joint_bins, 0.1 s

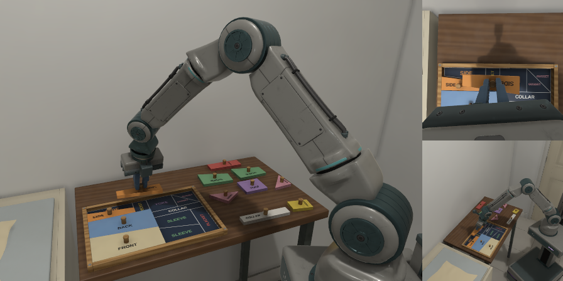R joints 38 38 7 95 -26 31 47, 551 -368 90, 17 -30 -94, -87 -50 0, 14. Torso joints 506. Base. Camera 340 449 554, 0 -93 -36, -100 -1 2

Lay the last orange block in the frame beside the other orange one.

126 136 133 115 123 135 134 1 128 128 128 128
